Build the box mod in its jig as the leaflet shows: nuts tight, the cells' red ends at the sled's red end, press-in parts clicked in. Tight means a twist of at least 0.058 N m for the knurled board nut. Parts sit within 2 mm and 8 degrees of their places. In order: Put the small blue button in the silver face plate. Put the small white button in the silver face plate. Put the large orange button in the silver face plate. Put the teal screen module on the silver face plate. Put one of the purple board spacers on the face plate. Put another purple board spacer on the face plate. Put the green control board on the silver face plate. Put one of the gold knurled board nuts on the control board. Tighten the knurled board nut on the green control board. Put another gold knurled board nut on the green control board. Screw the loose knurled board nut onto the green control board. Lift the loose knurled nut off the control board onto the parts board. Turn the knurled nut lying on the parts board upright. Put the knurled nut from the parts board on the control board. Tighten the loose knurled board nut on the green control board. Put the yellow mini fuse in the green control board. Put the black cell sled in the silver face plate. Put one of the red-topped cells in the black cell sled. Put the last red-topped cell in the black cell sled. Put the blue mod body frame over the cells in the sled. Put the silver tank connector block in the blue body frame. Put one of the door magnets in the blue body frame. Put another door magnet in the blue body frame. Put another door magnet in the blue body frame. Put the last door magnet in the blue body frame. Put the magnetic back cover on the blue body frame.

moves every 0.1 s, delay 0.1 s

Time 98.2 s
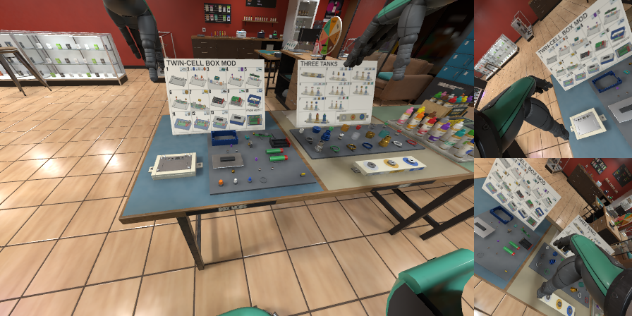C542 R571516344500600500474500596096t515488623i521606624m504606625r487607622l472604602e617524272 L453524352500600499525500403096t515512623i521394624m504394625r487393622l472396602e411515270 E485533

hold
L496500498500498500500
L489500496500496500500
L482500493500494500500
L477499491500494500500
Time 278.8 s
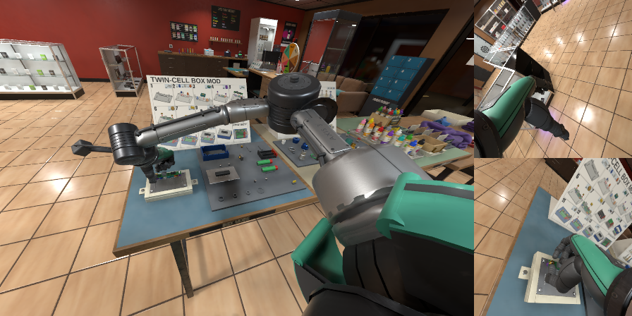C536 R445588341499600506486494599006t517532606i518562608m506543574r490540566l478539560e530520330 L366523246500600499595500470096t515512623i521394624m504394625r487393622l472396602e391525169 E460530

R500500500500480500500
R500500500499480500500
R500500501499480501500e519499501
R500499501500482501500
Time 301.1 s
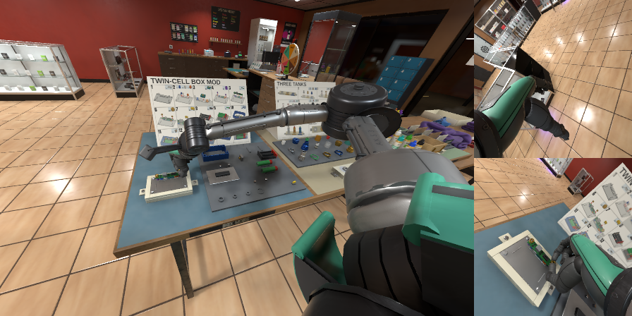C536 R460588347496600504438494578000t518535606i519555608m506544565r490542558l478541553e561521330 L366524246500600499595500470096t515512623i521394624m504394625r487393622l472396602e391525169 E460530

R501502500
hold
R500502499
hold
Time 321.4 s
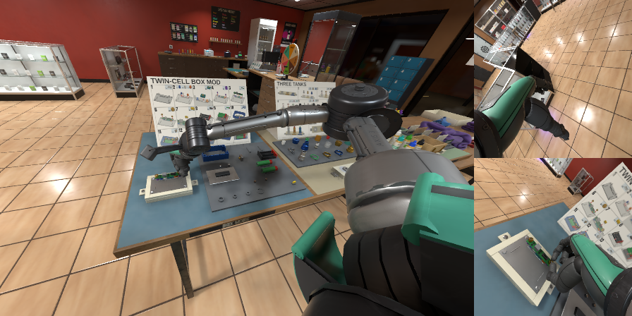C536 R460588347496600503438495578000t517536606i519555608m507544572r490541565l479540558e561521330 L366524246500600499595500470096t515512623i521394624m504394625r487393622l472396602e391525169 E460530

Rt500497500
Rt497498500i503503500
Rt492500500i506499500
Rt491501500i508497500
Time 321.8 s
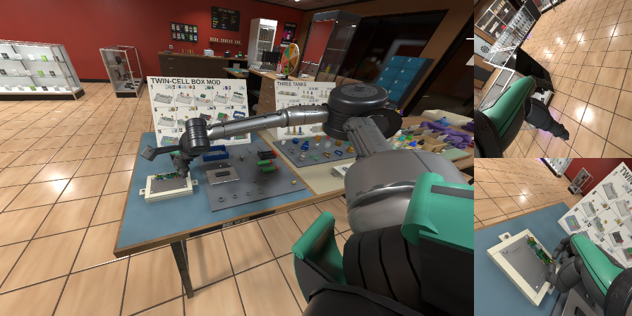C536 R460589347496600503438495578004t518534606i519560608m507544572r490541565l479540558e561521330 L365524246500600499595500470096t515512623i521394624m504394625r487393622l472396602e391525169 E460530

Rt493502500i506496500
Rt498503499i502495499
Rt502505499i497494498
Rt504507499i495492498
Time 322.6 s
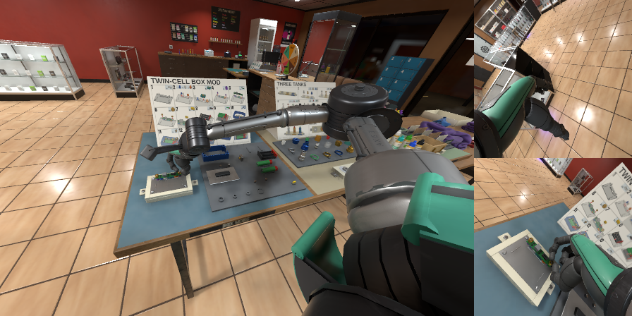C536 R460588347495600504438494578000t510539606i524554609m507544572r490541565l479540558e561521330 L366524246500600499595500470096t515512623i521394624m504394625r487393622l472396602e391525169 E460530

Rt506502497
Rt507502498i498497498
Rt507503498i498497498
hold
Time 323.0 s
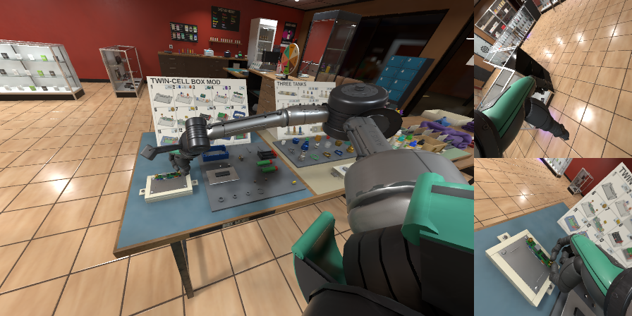C536 R460588347496600504438494578000t513537606i521555608m507544572r490541565l479540558e561521330 L366524246500600499595500470096t515512623i521394624m504394625r487393622l472396602e391525169 E460530

Rt506504497
Rt503499499i499501500
Rt502498499i499504500
Rt501497500i499505500
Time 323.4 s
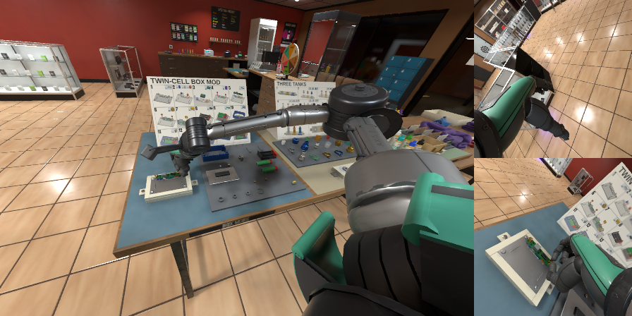C536 R460588347495600504438494578000t518536606i519555608m507544572r490541565l479540558e561521330 L365524246500600499595500470096t515512623i521394624m504394625r487393622l472396602e391525169 E460530

Rt498497500i501504500
Rt494499500i505501500
Rt491501500i508498500
Rt491502500i507496500
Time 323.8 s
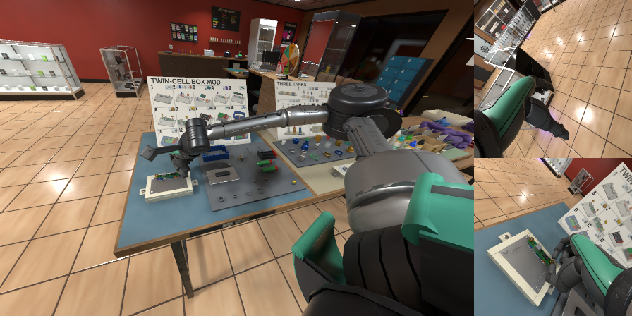C536 R460588347496600503438495578004t516533605i520560608m507544572r490541565l479540558e561521330 L366524246500600499595500470096t515512623i521394624m504394625r487393622l472396602e391525169 E460530

Rt496503500i504495500
Rt501505500i499494499
Rt504506499i496494498
Rt505505499i496495498
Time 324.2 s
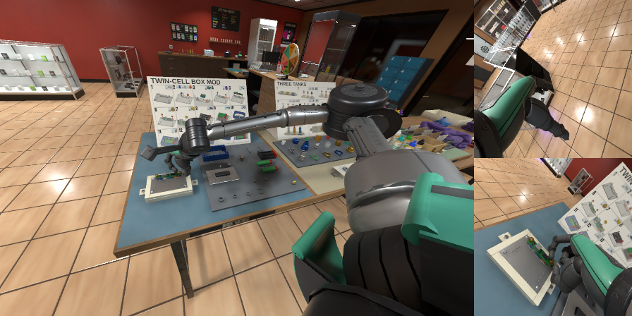C536 R460588347496600503438495578000t510538605i526554607m507544572r490541565l479540558e561521330 L365524246500600499595500470096t515512623i521394624m504394625r487393622l472396602e391525169 E460530

Ri497496499
Rt504503499i497496498
Rt505503498
Rt505503498i497496498
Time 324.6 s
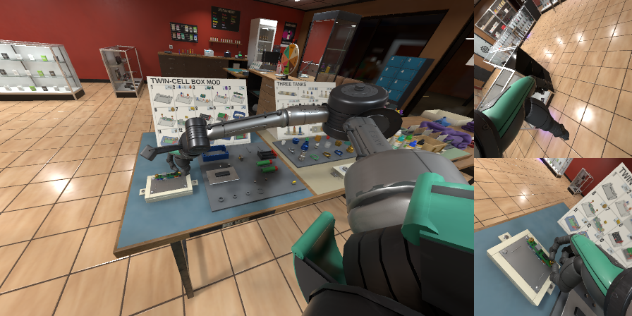C536 R460588347495600504438494578000t511537606i524554608m507544572r490541565l479540558e561521330 L365524246500600499595500470096t515512623i521394624m504394625r487393622l472396602e391525169 E460530

Rt505504498
Rt505504498i497496498
Rt506504497
hold
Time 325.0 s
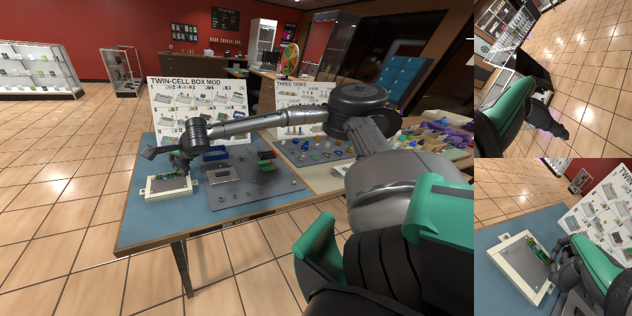C536 R460588347495600504438494578000t515536607i520555608m507544572r490541565l479540558e561521330 L366524246500600499595500470096t515512623i521394624m504394625r487393622l472396602e391525169 E460530

Rt503500499i499500499
Rt502499499i499503499
Rt501498499i499505499
Rt500498500i500504500
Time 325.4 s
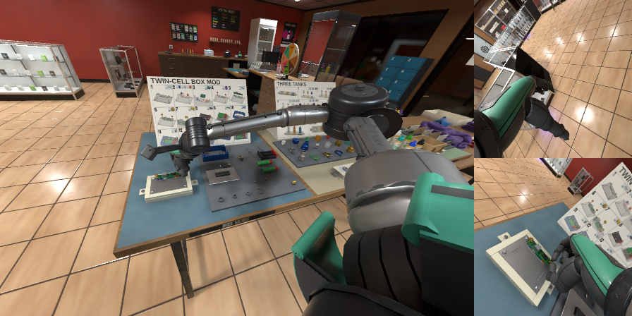C536 R460588347496600503438495578000t518535606i519556608m507544572r490541565l479540558e561521330 L365524246500600499595500470096t515512623i521394624m504394625r487393622l472396602e391525169 E460530

Rt496499500i504502500
Rt492500500i507499500
Rt490501500i508497500
Rt494502500i505496500
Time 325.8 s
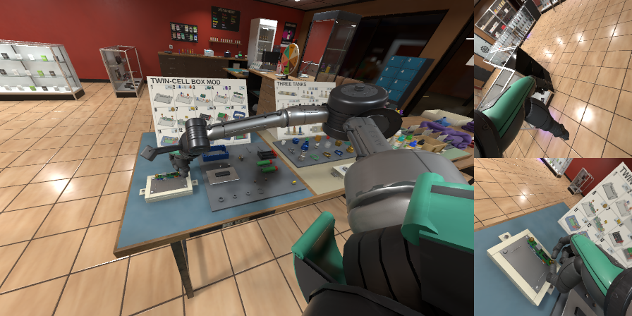C536 R460588347496600503438495578003t515534605i522559607m507544572r490541565l479540558e561521330 L366524246500600499595500470096t515512623i521394624m504394625r487393622l472396602e391525169 E460530

Rt499504500i501495500
Rt503506499i497494499
Rt505507499i496493498
Rt505504500i497496499
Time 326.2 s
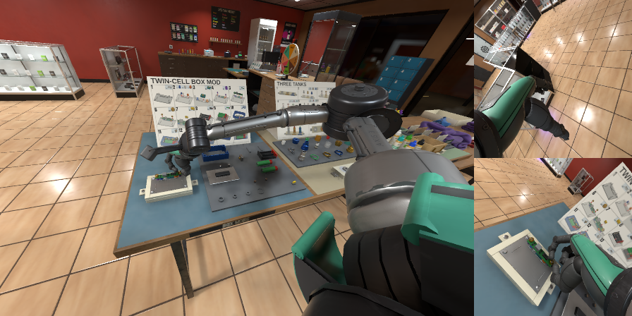C536 R460588347496600503438494578000t510538605i525553607m507544572r490541565l479540558e561521330 L366524246500600499595500470096t515512623i521394624m504394625r487393622l472396602e391525169 E460530

hold
Rt505503499i497497498
Rt505503498
Rt506503497i496497497
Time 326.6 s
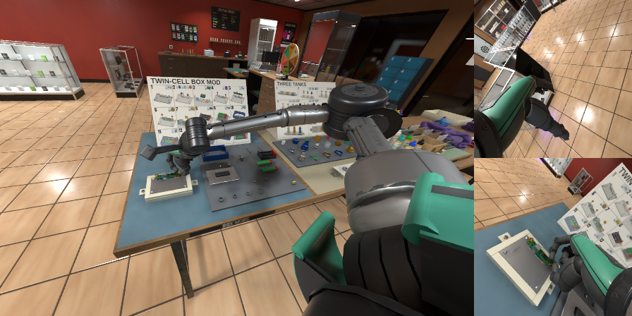C536 R460588347495600504438494578000t511538607i524554609m507544572r490541565l479540558e561521330 L365524246500600499595500470096t515512623i521394624m504394625r487393622l472396602e391525169 E460530

Rt506503497
Rt507504498i497496498
hold
Ri499496498
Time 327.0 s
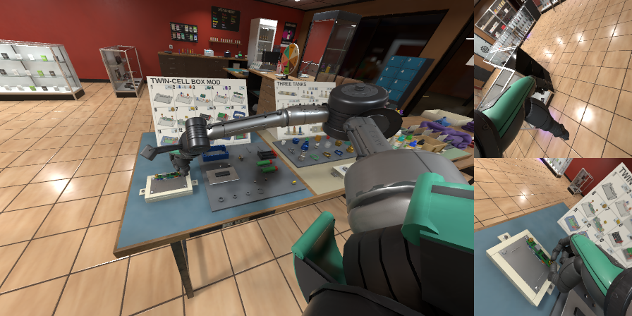C536 R460588347496600504438494578000t516536606i520555608m507544572r490541565l479540558e562521330 L366524246500600499595500470096t515512623i521394624m504394625r487393622l472396602e391525169 E460530

Rt502499499i499501500
Rt502497499i499504500
R500501499i500505500
Rt498498500i502504500
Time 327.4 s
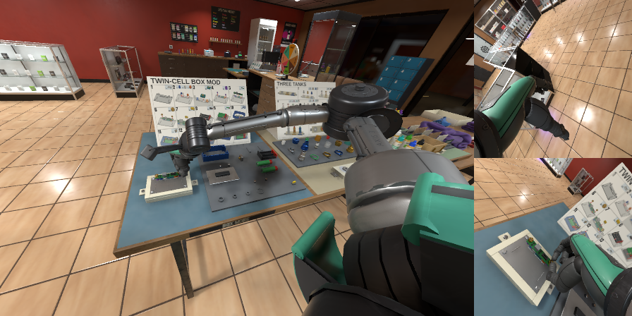C536 R460588347496600503438495578001t518535605i518558608m507544572r490541565l479540558e561521330 L365524246500600499595500470096t515512623i521394624m504394625r487393622l472396602e391525169 E460530

Rt494500500i506500500
Rt491501500i508497500
Rt492502500i507496500
Rt496503500i502496499
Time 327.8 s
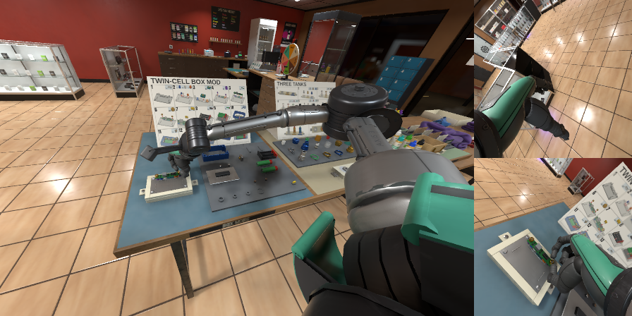C536 R460588347496600504438495578002t511535605i526558608m507544572r490541565l479540558e562521330 L366524246500600499595500470096t515512623i521394624m504394625r487393622l472396602e391525169 E460530

Rt501505500i498494499
Rt504506499i495492498
Rt505505499
Rt504503499
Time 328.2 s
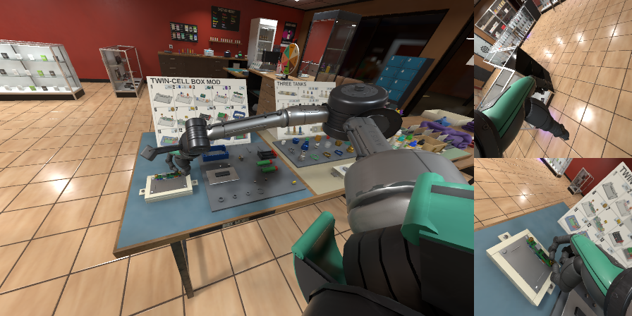C536 R460588347496600503438495578000t510539606i525553608m507544572r490541565l479540558e561521330 L365524246500600499595500470096t515512623i521394624m504394625r487393622l472396602e391525169 E460530

Rt505503499i498496498
Rt505503498i497496497
Rt506503498i497497497
Ri497497497
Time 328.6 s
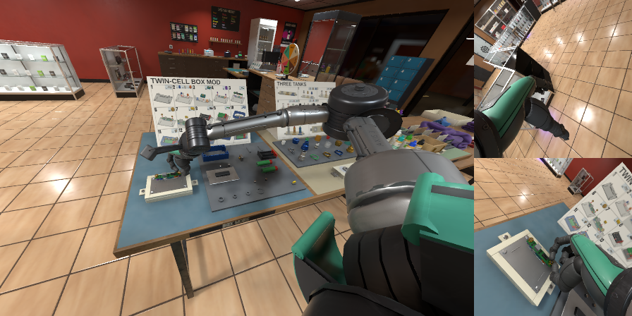C536 R460588347495600503438494578000t512538606i523555609m507544572r490541565l479540558e561521330 L365524246500600499595500470096t515512623i521394624m504394625r487393622l472396602e391525169 E460530

Rt506503497i497496497
Rt506504498i498496498
hold
Rt503499500i499500500
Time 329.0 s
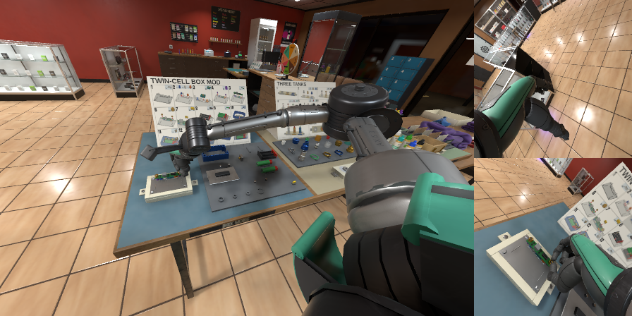C536 R460588347496600503438495578000t516536606i519556608m507544572r490541565l479540558e561521330 L366524246500600499595500470096t515512623i521394624m504394625r487393622l472396602e391525169 E460530

Rt502498499i499503500
Rt502497500i500505500
Rt499497500i501504500
Rt495499500i505501500
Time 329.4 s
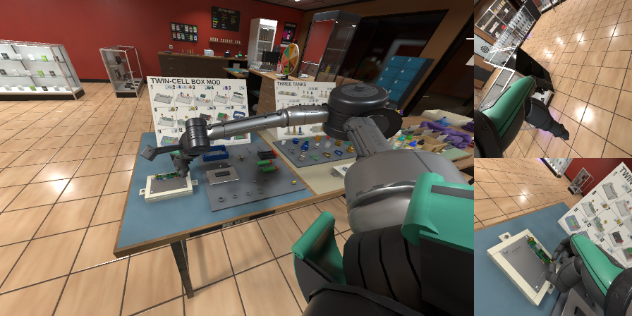C536 R460588347496600503438495578002t519535605i518558608m507544572r490541565l479540558e561521330 L365524246500600499595500470096t515512623i521394624m504394625r487393622l472396602e391525169 E460530

Rt491500500i507498500
Rt491502500i508496500
Rt494502500i504496499
Rt500504500i500495499
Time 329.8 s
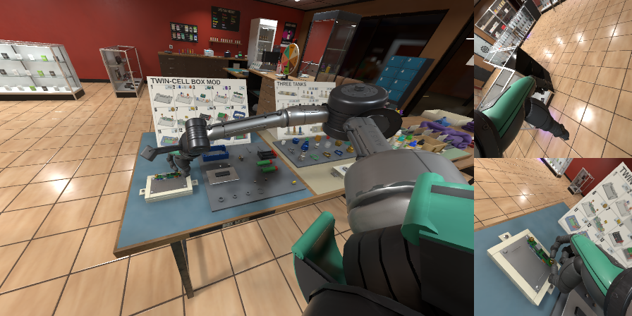C536 R460588347496600504438494578002t509535606i527558608m507544572r490541565l479540558e562521330 L366524246500600499595500470096t515512623i521394624m504394625r487393622l472396602e391525169 E460530

Rt504506499i496493498
Rt505507499i495493498
Rt504504499
Rt504503499
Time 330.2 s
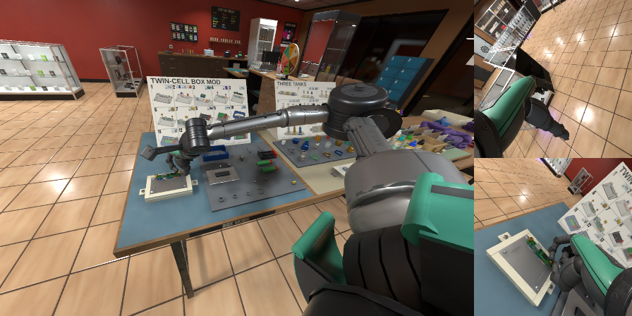C536 R460588347496600503438495578000t511539606i525554608m507544572r490541565l479540558e561521330 L365524246500600499595500470096t515512623i521394624m504394625r487393622l472396602e391525169 E460530

Rt505502498i498496497
Ri497496497
Rt506503498
Rt506503498i497496498
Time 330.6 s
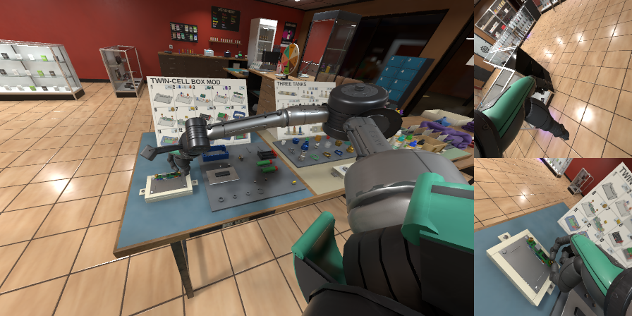C536 R460588347496600503438495578000t512537606i522555608m507544572r490541565l479540558e561521330 L365524246500600499595500470096t515512623i521394624m504394625r487393622l472396602e391525169 E460530

Ri498496498
Rt505504498
Rt504504497
Rt502498499i499502500
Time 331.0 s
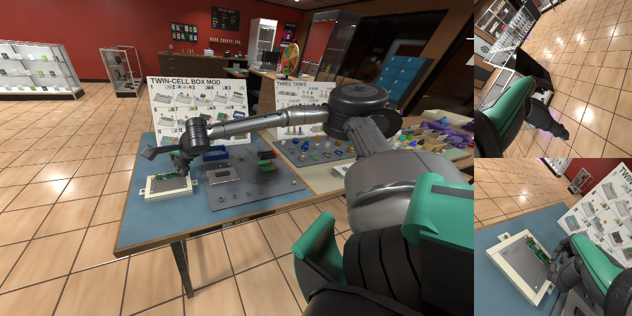C536 R460588347496600503438495578000t516536606i519555608m507544572r490541565l479540558e561521330 L366524246500600499595500470096t515512623i521394624m504394625r487393622l472396602e391525169 E460530

Rt502497499i499505500
Rt501497500i500505500
Rt497498500i503503500
Rt493500501i507499500
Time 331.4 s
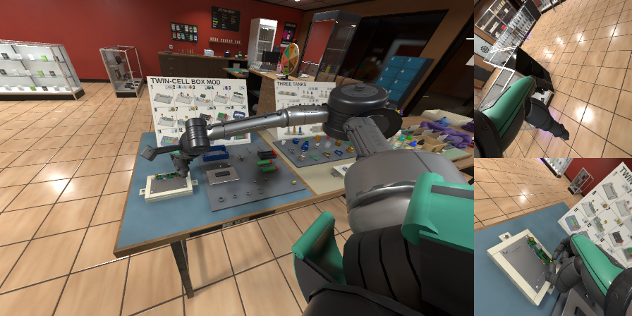C536 R460588347496600503438495578003t518534605i518559608m507544572r490541565l479540558e561521330 L365524246500600499595500470096t515512623i521394624m504394625r487393622l472396602e391525169 E460530

Rt490501500i508497499
Rt493502500i506496499
Rt497503499i501495499
Rt502506499i497493499
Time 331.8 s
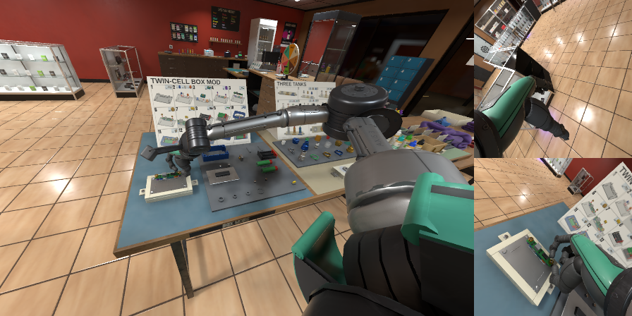C536 R460589347496600503438495578001t509535606i527557607m507544572r490541565l479540558e561521330 L366524246500600499595500470096t515512623i521394624m504394625r487393622l472396602e391525169 E460530

Rt505507499i496493499
Rt505505500i497495499
Rt505503499
Ri497497497
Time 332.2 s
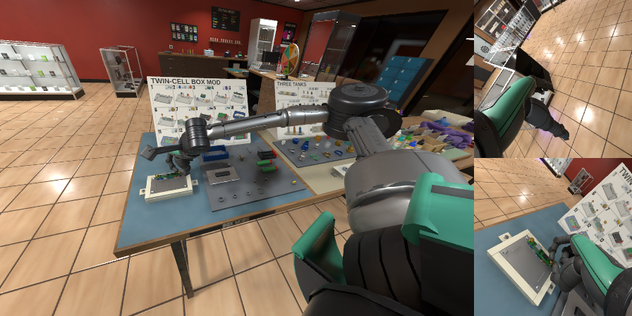C536 R460588347495600504438494578000t510538606i525553608m507544572r490541565l479540558e562521330 L366524246500600499595500470096t515512623i521394624m504394625r487393622l472396602e391525169 E460530

Rt505503498i496497497
Rt506503498
Rt506503498i497496498
Rt505504498i497496498
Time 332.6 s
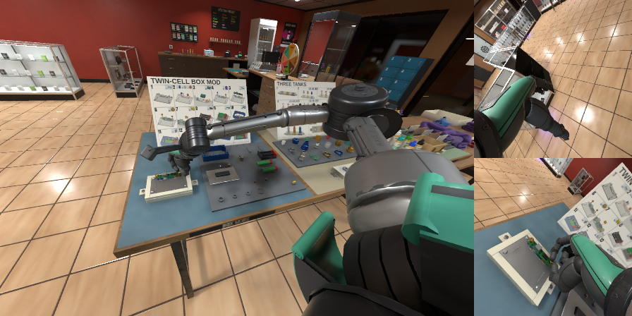C536 R460588347496600504438494578000t513537606i522555609m507544572r490541565l479540558e561521330 L365524246500600499595500470096t515512623i521394624m504394625r487393622l472396602e391525169 E460530

Rt504504498
Rt504504498
Rt502499500i500501500
Rt502498499i499504499
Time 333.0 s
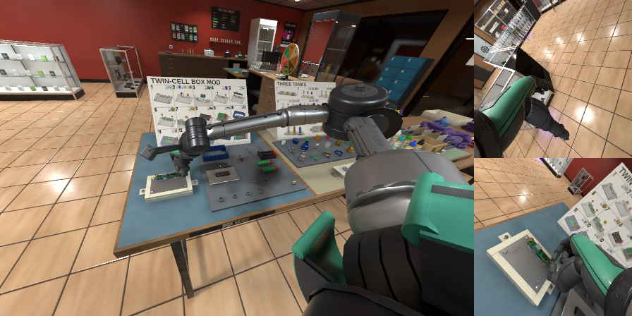C536 R460588347496600504438494578000t517536606i519555608m507544572r490541565l479540558e562521330 L365524246500600499595500470096t515512623i521394624m504394625r487393622l472396602e391525169 E460530

Rt502497499i500505499
Rt499498500i502504500
Rt494499500i505501500
Rt491501500i508498500
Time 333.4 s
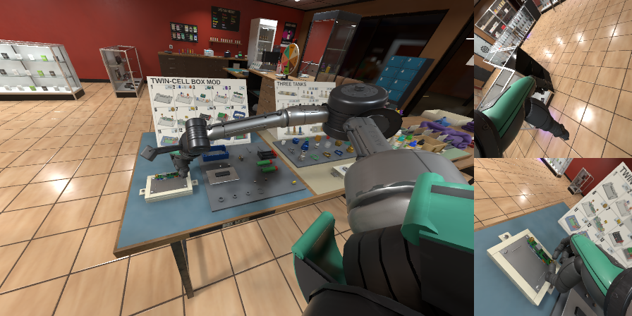C536 R460589347496600503438495578004t518534605i520560608m507544572r490541565l479540558e561521330 L365524246500600499595500470096t515512623i521394624m504394625r487393622l472396602e391525169 E460530

Rt491502500i507496500
Rt496503500i504495500
Rt501504500i499494499
Rt504506499i496493498
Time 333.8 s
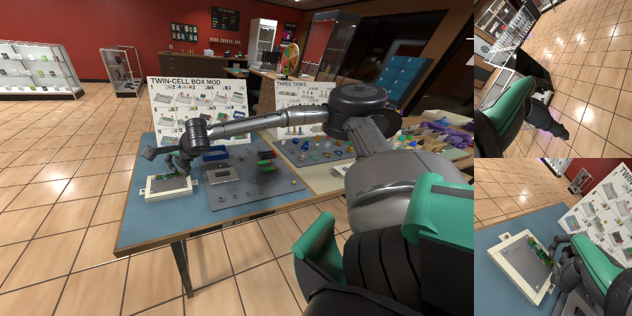C536 R460588347496600503438495578000t509536605i528556608m507544572r490541565l479540558e561521330 L365524246500600499595500470096t515512623i521394624m504394625r487393622l472396602e391525169 E460530

Rt505505499i496494498
hold
hold
Rt505503498i497497498
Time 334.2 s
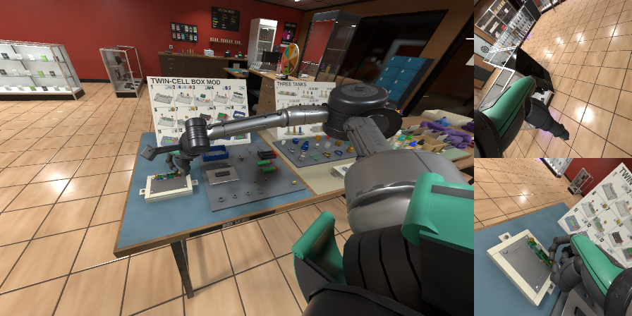C536 R460588347496600504438494578000t511538606i525553608m507544572r490541565l479540558e561521330 L366524246500600499595500470096t515512623i521394624m504394625r487393622l472396602e391525169 E460530

Ri496497498
Rt506503498i496497498
Rt506504498i496496498
hold
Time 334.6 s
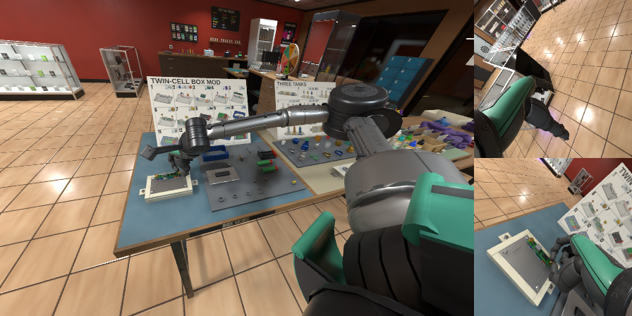C536 R460588347495600504438494578000t514536606i521555608m507544572r490541565l479540558e561521330 L365524246500600499595500470096t515512623i521394624m504394625r487393622l472396602e391525169 E460530

Rt505504498
Rt503500499i499500500
Rt503499499i500503500
Rt502498499i499505500
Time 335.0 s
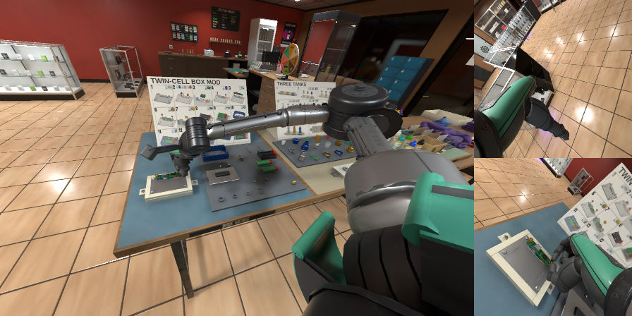C536 R460588347495600504438494578000t517536607i519555608m507544572r490541565l479540558e561521330 L365524246500600499595500470096t515512623i521394624m504394625r487393622l472396602e391525169 E460530

Rt500498499i500505500
Rt496498500i503502500
Rt492500500i507499500
Rt491501501i509497500
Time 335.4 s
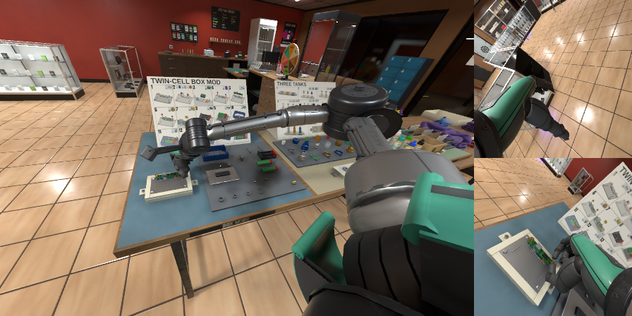C536 R460588347496600503438495578004t517534605i519560608m507544572r490541565l479540558e561521330 L365524246500600499595500470096t515512623i521394624m504394625r487393622l472396602e391525169 E460530

Rt494502500i506496499
Rt499504500i501495499
Rt503506499i496493498
Rt505507499i495492498
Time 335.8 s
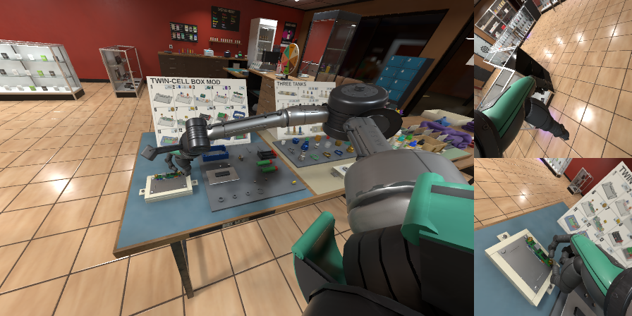C536 R460589348496600503438495578000t509536606i527556608m507544572r490541565l479540558e561521330 L366524246500600499595500470096t515512623i521394624m504394625r487393622l472396602e391525169 E460530

Rt504504499i496495499
Rt504503499
Ri497496498
Rt505503498i497496497
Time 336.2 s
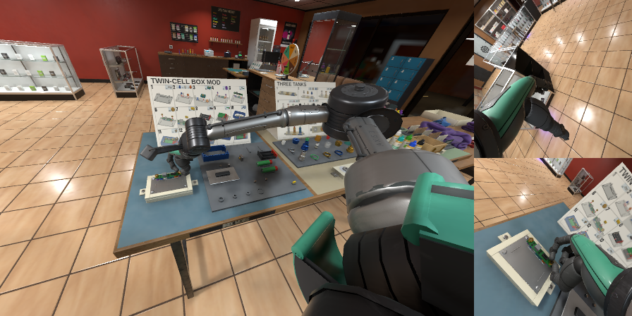C536 R460588347495600504438494578000t511538606i524554609m507544572r490541565l479540558e561521330 L366524246500600499595500470096t515512623i521394624m504394625r487393622l472396602e391525169 E460530

Rt506503497
Rt506503497i497496497
Rt506504497
Rt505504498i499496498
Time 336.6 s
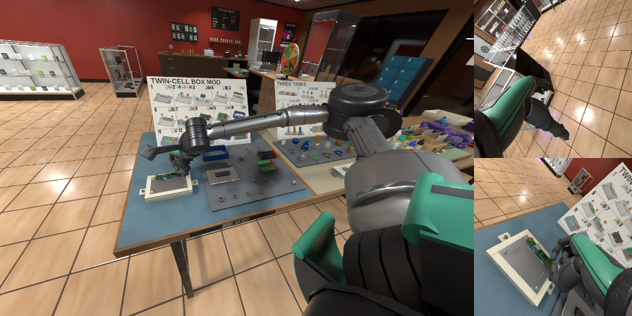C536 R460588347496600503438495578000t515536606i520555608m507544572r490541565l479540558e561521330 L366524246500600499595500470096t515512623i521394624m504394625r487393622l472396602e391525169 E460530

hold
Rt502499500i500501500
Rt502498499i499505500
Rt501497500
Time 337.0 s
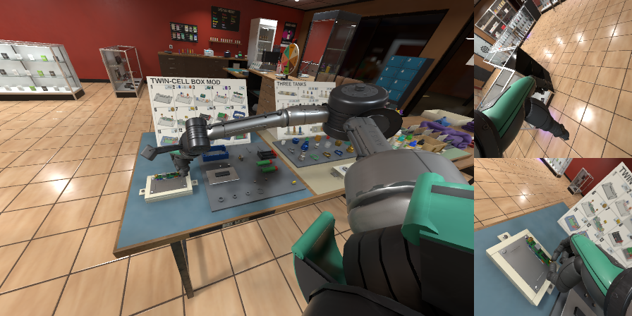C536 R460588347496600503438495578000t517536606i519556608m507544572r490541565l479540558e561521330 L365524246500600499595500470096t515512623i521394624m504394625r487393622l472396602e391525169 E460530

Rt498498500i502503500
Rt494499500i506500500
Rt491501500i508497500
Rt492502500i507497500
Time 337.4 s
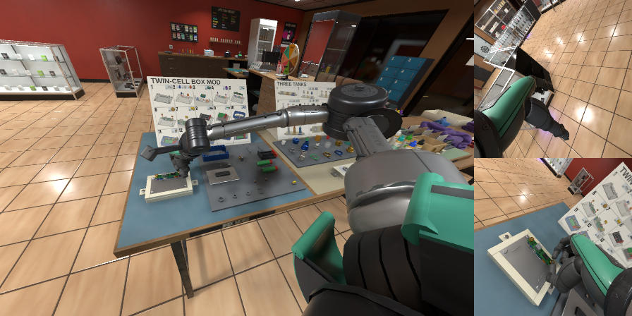C536 R460588347496600503438495578003t514534606i522560608m507544572r490541565l479540558e562521330 L366524246500600499595500470096t515512623i521394624m504394625r487393622l472396602e391525169 E460530

Rt497503500i503496499
Rt501505499i498494498
Rt505506499i496492498
Rt505505499i496494498
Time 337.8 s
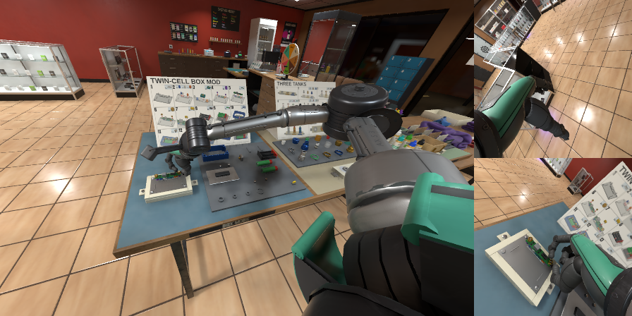C536 R460589347496600503438495578000t510538605i526554607m507544572r490541565l479540558e561521330 L365524246500600499595500470096t515512623i521394624m504394625r487393622l472396602e391525169 E460530

hold
Rt504503499i497496498
Rt505502498i497496498
Rt506502498i497496498
